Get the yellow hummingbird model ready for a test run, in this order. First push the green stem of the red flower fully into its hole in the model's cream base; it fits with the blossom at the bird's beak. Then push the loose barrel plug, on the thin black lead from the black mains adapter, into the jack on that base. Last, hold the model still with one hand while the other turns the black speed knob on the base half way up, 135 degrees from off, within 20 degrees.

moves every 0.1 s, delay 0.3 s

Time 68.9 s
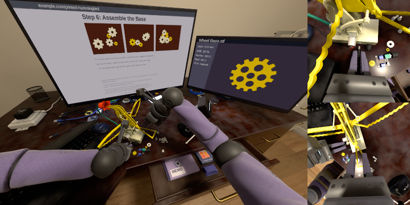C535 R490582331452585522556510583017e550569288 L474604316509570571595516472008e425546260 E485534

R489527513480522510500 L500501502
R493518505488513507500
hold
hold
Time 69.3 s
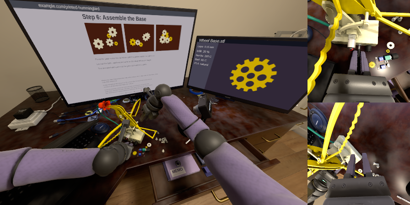C535 R486592342452587511580537548017e538565290 L474604317509570571595516472008e425546260 E485534

hold
hold
hold
hold
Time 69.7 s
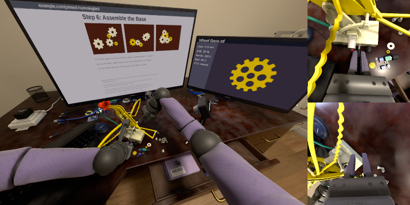C535 R486594343451587511581540544017e537565290 L474604317509570571595516472008e425546261 E485534

R501499498
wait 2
R496506496492506509500 L501501499
R492512493485510518500
R492510493486510520500
R493506493490508517500
R494505492494504510500
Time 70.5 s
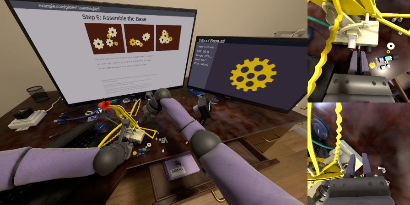C535 R485596342444583506579551535017e537568289 L474604317509570571595516472008e425546261 E485534

R493505492 L501502499
R493505493
R495504494
R497503495
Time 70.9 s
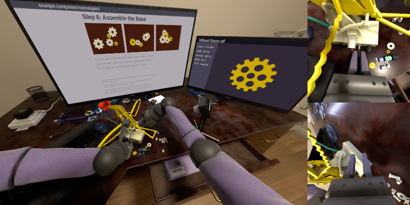C535 R481599340429570502569570520017e537572287 L474604317509570571595516472008e425546261 E485534

R499503496
R500503497
R500504497
hold
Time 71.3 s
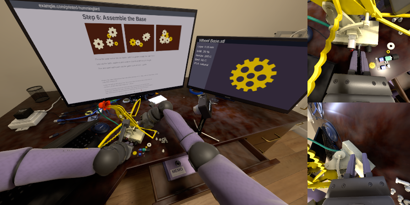C535 R479601338429570502569569520017e536574286 L474604317509570571595516472008e425546261 E485534

hold
hold
L501501499499500499500
L501501499498500498500
L501501499498501498500
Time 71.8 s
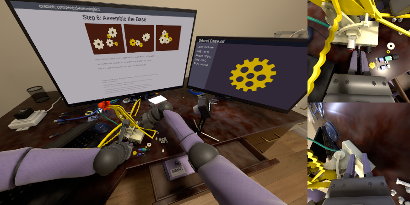C535 R479602338428570502568570520018e536574286 L474604318509570571595516472008e425546261 E485534

L500500500498501499500
hold
L501500501
hold
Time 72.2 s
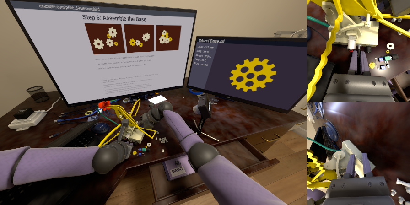C535 R479602338428569502568570520018e536574286 L474604318511572569595513471008e425545261 E485534

L501500501
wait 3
L501500502502500499500
L501500503503500498500
L501500503
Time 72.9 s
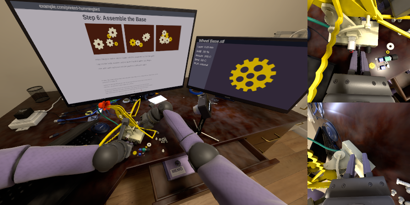C535 R479602338428570502568570520018e536574286 L474604318511572568595513471008e425545261 E485534

L501500504
L502499505502500500500
L502500505
L502500506
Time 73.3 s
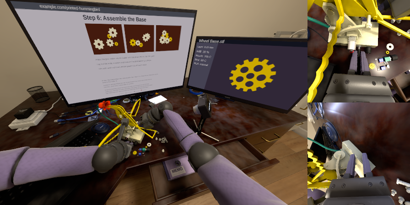C535 R479602339428570502568570520018e536574286 L474605319512571570595511471008e425546261 E485534

R500504496 L502500506502500499500
L503500507
R499504495 L503500507503500500500
L503500507
